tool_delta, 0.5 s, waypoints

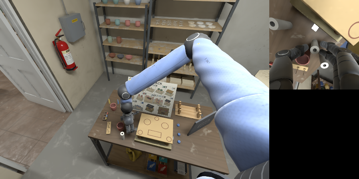R -48 835 470, 1 100 0, 32 0 -95, 36, tips 0 -30 177, 15 28 178, -15 28 178. Base. Camera 905, 0 68 73, 100 0 0

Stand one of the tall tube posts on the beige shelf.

R500500500500500500484t500509500i500491500m500491500 B500500500
